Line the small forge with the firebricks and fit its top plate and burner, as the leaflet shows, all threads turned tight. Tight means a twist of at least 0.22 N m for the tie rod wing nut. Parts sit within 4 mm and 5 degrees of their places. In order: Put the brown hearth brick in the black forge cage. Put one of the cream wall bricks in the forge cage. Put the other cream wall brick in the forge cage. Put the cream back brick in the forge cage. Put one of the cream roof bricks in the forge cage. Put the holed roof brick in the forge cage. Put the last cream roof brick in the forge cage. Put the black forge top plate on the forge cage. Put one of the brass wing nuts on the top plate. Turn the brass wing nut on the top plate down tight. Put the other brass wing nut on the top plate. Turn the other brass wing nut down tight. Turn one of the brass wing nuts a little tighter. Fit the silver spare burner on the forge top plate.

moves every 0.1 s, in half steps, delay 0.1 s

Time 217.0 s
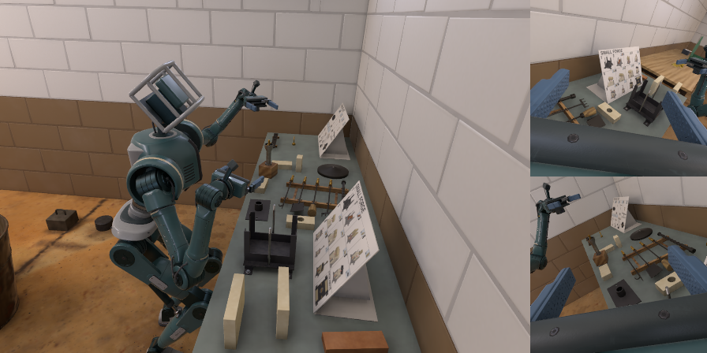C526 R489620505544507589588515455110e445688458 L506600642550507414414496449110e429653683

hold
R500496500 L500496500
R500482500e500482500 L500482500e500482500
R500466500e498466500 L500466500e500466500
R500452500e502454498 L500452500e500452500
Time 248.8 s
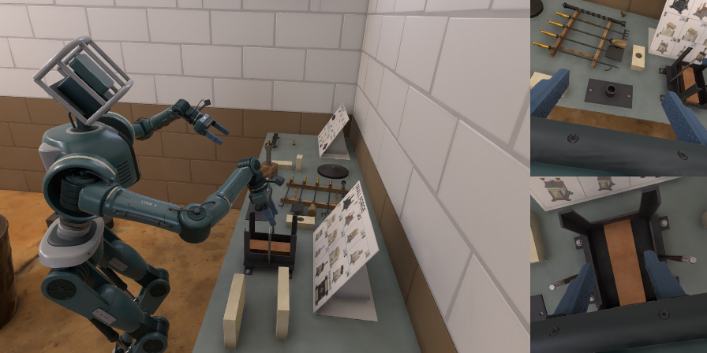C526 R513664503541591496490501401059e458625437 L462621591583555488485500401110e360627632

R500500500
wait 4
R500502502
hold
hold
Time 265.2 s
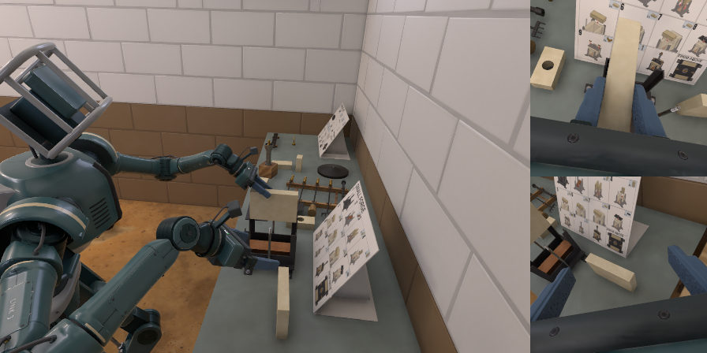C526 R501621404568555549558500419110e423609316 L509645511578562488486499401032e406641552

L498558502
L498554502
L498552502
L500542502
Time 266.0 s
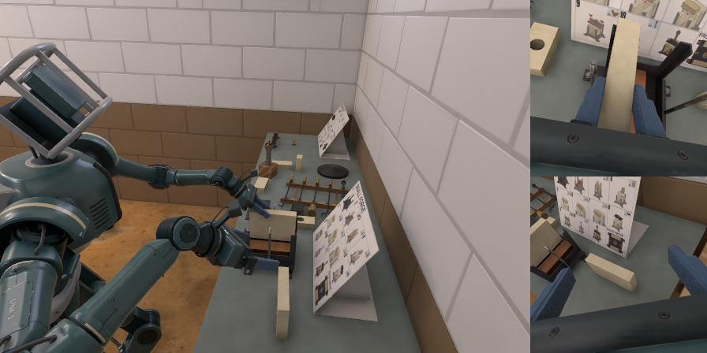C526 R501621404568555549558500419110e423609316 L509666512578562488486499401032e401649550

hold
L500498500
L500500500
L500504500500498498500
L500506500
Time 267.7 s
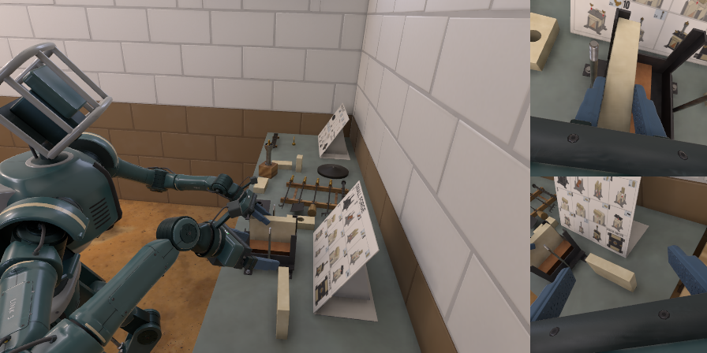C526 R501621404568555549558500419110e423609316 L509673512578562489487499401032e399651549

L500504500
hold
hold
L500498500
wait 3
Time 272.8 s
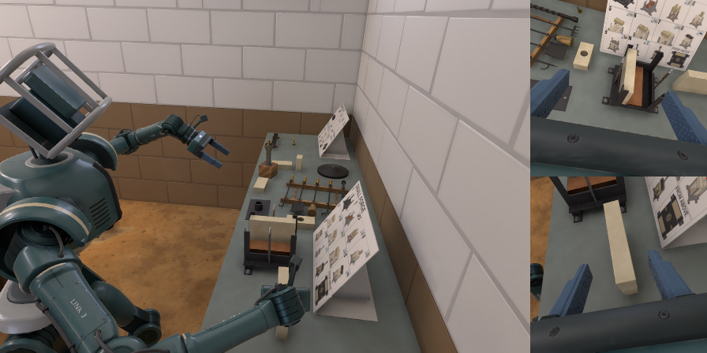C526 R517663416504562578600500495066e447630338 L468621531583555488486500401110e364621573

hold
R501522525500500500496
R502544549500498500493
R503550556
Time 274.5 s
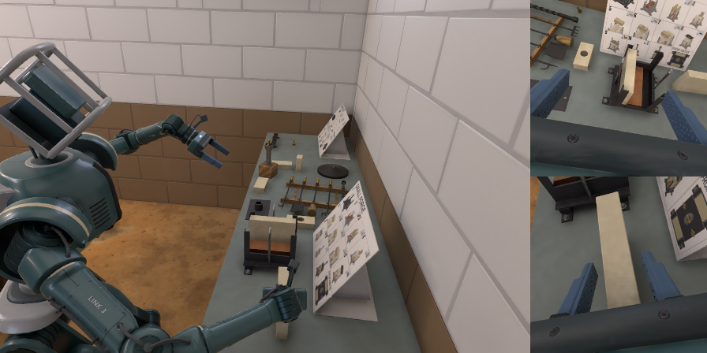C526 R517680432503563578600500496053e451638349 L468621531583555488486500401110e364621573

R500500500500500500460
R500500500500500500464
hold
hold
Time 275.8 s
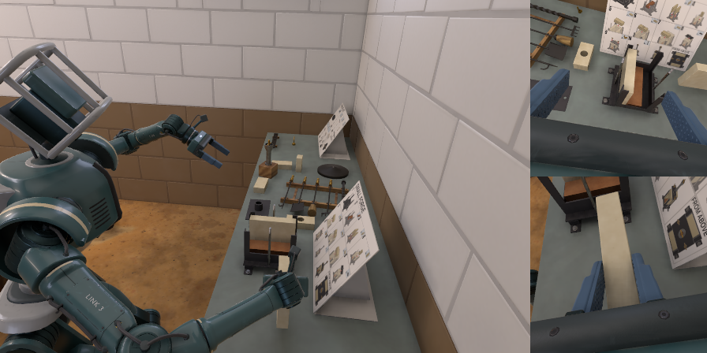C526 R517669432503563578600500496032e452634347 L468621531583555488486500401110e364621573

hold
R496464511502512500500
R493428523502524500500
R490394531502532498500
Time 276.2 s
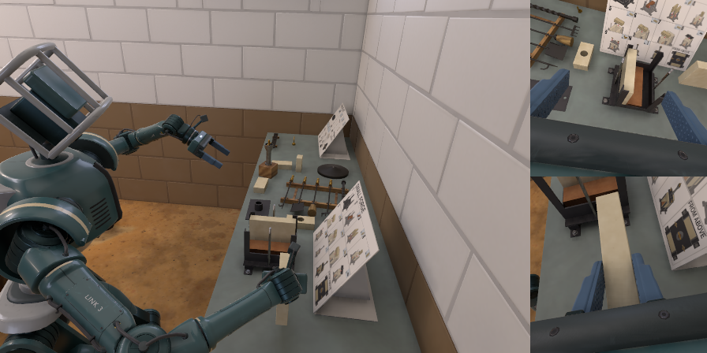C526 R517665433507563578600500490032e452633346 L468621531583555488486500401110e364621573

R487384534502536500500
R486374538504540501500
R486374538504540501500e516436501
R487384534504536501500
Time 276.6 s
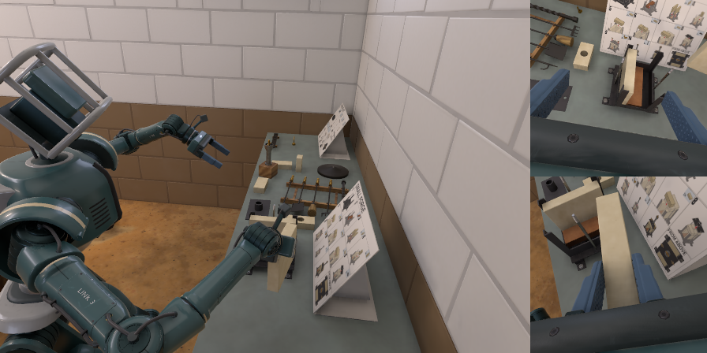C526 R514641440528563572593500464032e452623342 L468621531583555488486500401110e364621573

R488400528504532501500
R490428520502524500500
R493448515502516500500
R497474505502508500500
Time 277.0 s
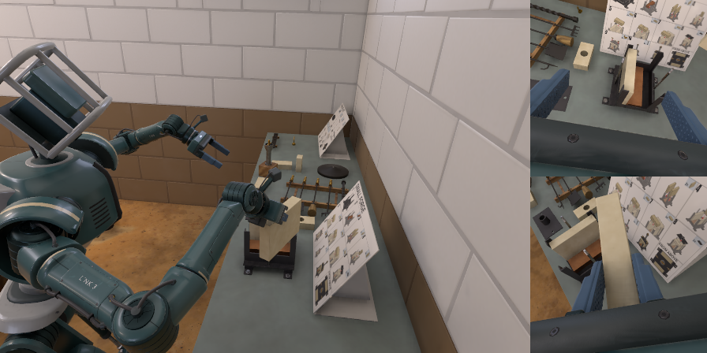C526 R512622446543563565583500445032e456612345 L468621531583555488486500401110e364621573

R500490502
hold
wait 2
B500501499
R498496500500502498500 B500503498
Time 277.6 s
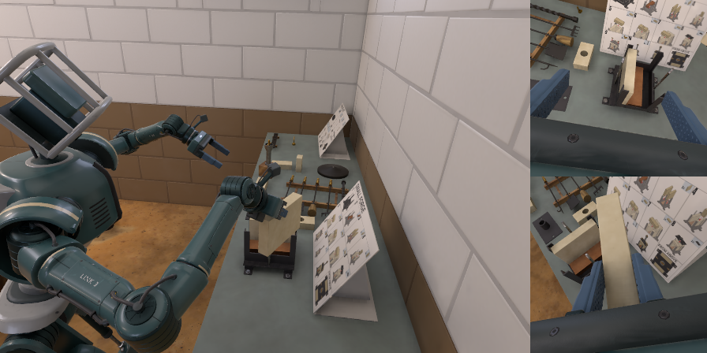C526 R512621446544563564582500443032e457611346 L468621531583555488486500401110e364621573

B499506496
B499509495
B499511493
B499513491
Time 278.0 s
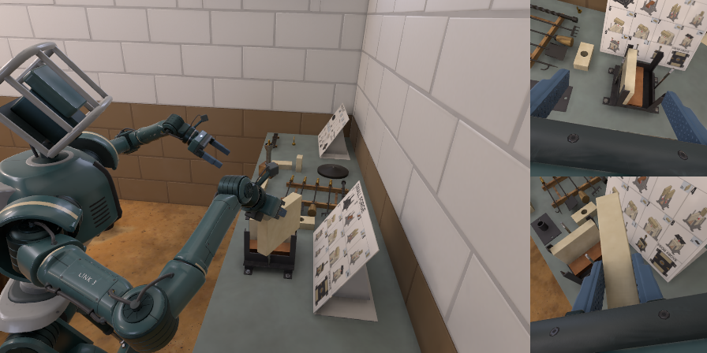C526 R511621447545563563581500442032e455611348 L468621532583555488485500401110e364621575

R500498500 B499515489
B499517488
B498520487
B498522486
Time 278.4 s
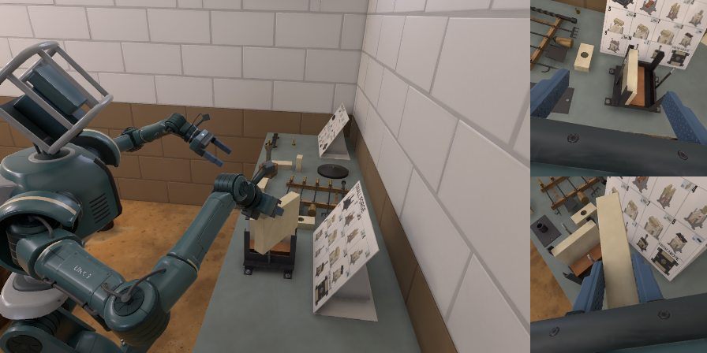C526 R510621448547563562579500439032e451611351 L469621535582555485482500402110e367621581

B498524484
B498525483
B498528482
B498530480
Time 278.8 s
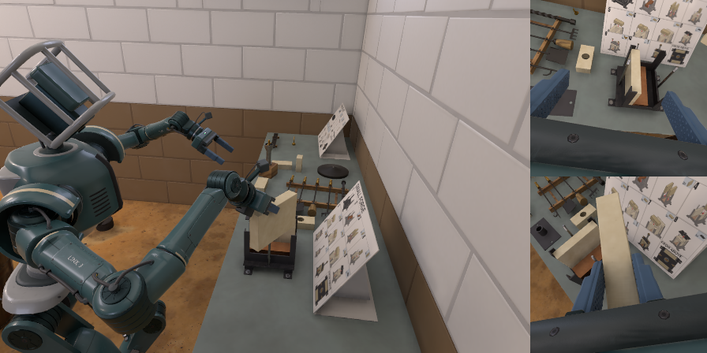C526 R507621451550563559577500436032e443611356 L470621539582555481478500402110e370621591

B498531479
B497532478
B497534477
B497536476
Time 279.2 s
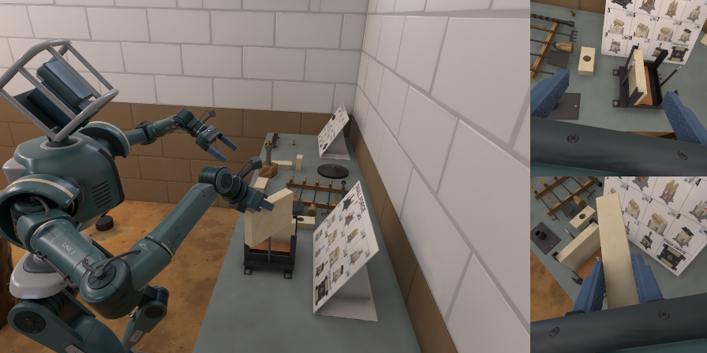C526 R503621455553563556572500431032e434611364 L472621545580555476472500404110e375621602

B498537476
B497538475
B497539474
B497539473
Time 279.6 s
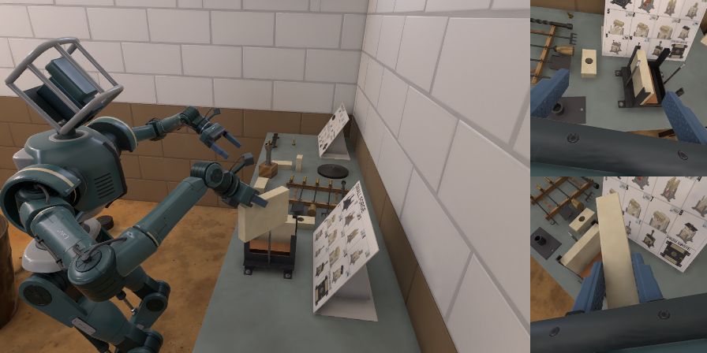C526 R500621460557563552567500426032e424611374 L475621552578555471465500406110e382621616

B498540473
B497541473
B497541473
B497541472
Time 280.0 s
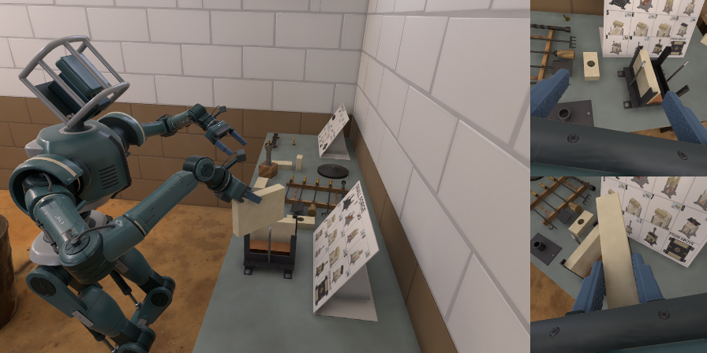C526 R496621465561563547561500421032e414611386 L479621559576555464458500409110e392621631

B497541472
B497542472
B497542473
B497541473
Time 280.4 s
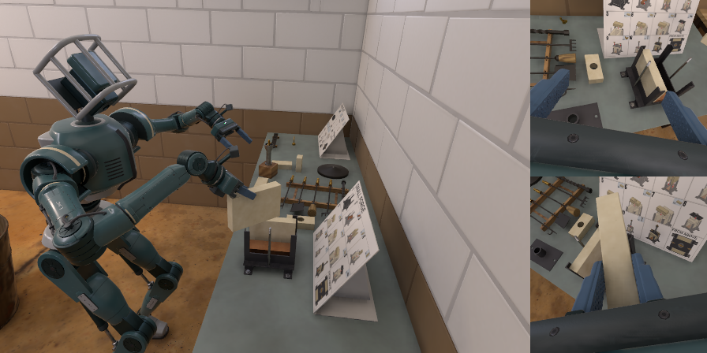C526 R492621471565563542554500416032e404611399 L483621566573555458450500413110e402621644

B497540473
B497540473
B498539474
B498538475
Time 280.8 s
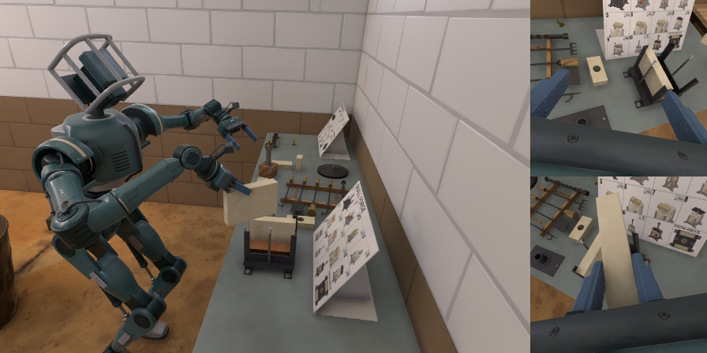C526 R490621478568563537548500412032e396611413 L488621573569555453444500417110e413621657

B497537475
B497536476
B497535477
B498533478
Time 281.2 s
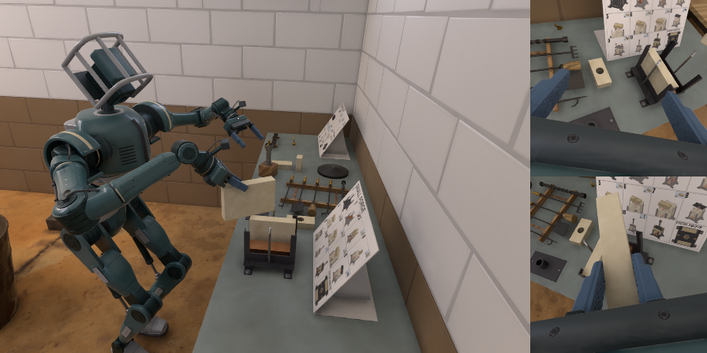C526 R487621483571563532541500409032e389611426 L493621579565555448438500422110e425621668

B498532478
B498530479
B497529481
B498527483
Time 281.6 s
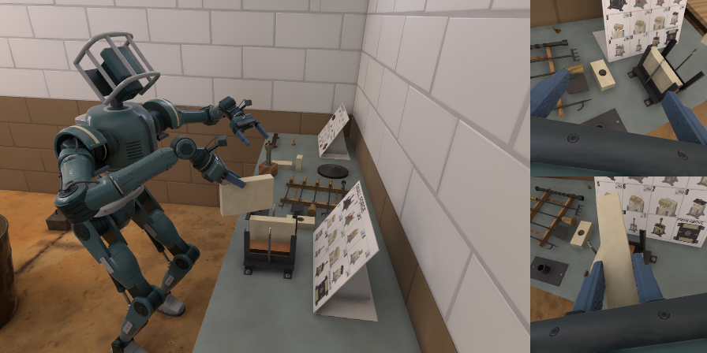C526 R486621488573563527535500406032e384611437 L498621583562555444433500426110e435621677

B498525484
B498522484
B498520486
B499519488
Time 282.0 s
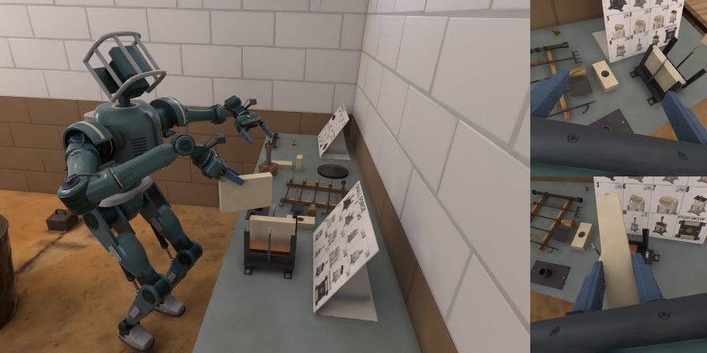C526 R485621493574563523530500405032e381611446 L501621587559555441429500429110e444621684

B499517489
B499514490
B499511492
B499509494
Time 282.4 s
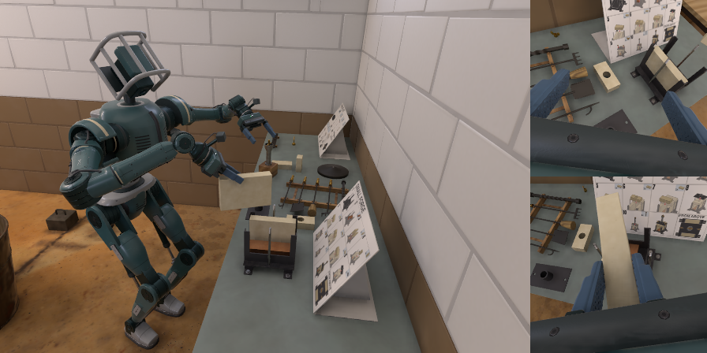C526 R485621496575563521527500404032e379611453 L504621589557555439427500432110e450621688

B499507496
B499505497
hold
hold
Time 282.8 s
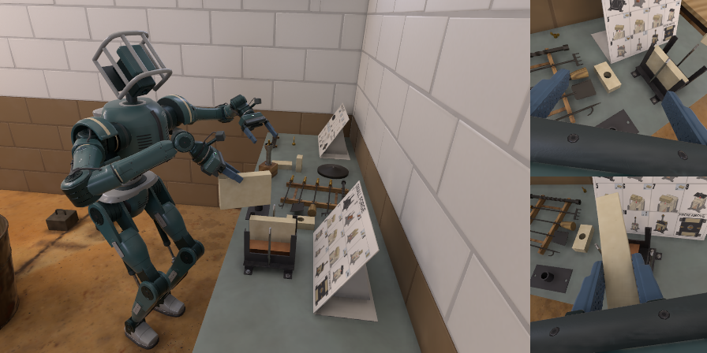C526 R484621497575563520526500403032e378611456 L505621590556555438426500433110e452621689

hold
R526510497500510500500
R555522493500522500500
R581536490500530500500
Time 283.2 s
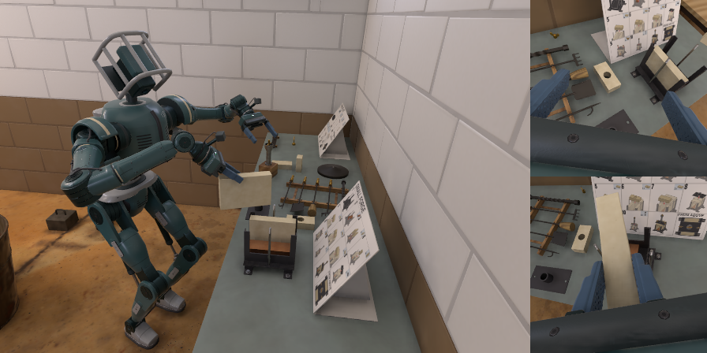C526 R486621496575563518523500403032e380611456 L505620590556555438426500433110e452621689

R589542488501534497500
R574548490501532497500
R550550491500528500500
R526544493500522500500
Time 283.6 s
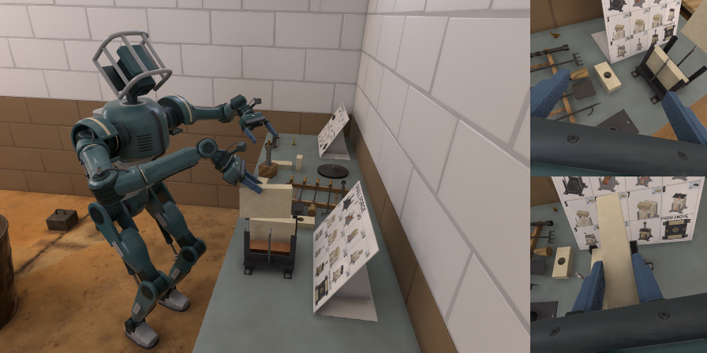C526 R503631495578563500500500400032e393614463 L505621590556555438426500433110e452621689

R510532497499514498500
R502516499499508498500
hold
hold
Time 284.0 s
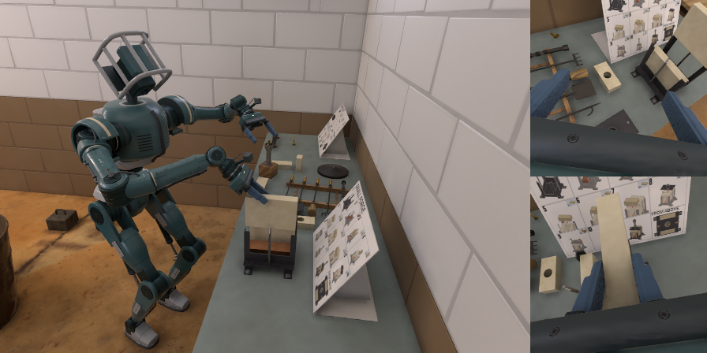C526 R507638494577564491489500401032e397617466 L505621590556555438426500433110e452621689

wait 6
R498498501
R498502501
R499506503499498498500
R499508503
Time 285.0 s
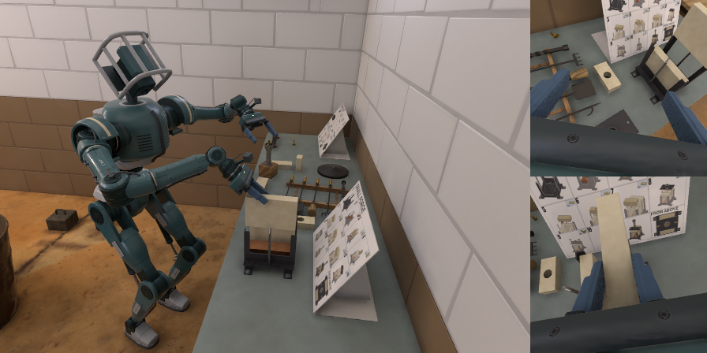C526 R507638494577563491488500401032e397617466 L505621590556555438426500433110e452621689

R499508503501498497500
R499508503
R499508503
R497506504
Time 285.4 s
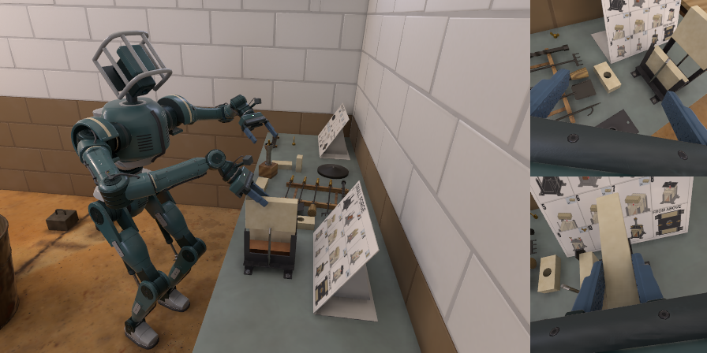C526 R507641494577563492490500401032e397618466 L505621590556555438426500433110e452621689

R499506503
R498506501
R500508500
R498508501
